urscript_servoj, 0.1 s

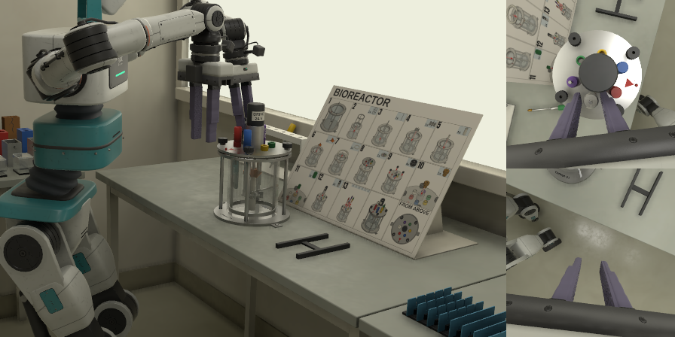R joints 121 58 -100 111 -69 100 1, 400 -270 280, 0 0 -100, 78 -62 0, 36. L joints 117 30 -105 103 105 -75 40, 474 82 240, 19 -11 -98, -50 -86 0, 36. Torso joints 348. Base. Camera 585 -1874 607, -4 97 -24, 100 5 4
servoj([2.1098, 1.0104, -1.7477, 1.9310, -1.2080, 1.7375, 0.0223]) # right
rq_move(183) # right
servoj([2.0446, 0.5311, -1.8359, 1.7992, 1.8255, -1.3043, 0.6918]) # left
rq_move(184) # left
set_torso([0.348])
set_base([0.000, 0.000, 0.0000])

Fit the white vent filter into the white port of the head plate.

servoj([2.1133, 0.9993, -1.7460, 1.9295, -1.1983, 1.7465, 0.0325]) # right
servoj([2.0466, 0.5310, -1.8325, 1.7955, 1.8299, -1.3093, 0.6884]) # left
rq_move(174) # left
set_base([0.000, 0.000, -0.0001])
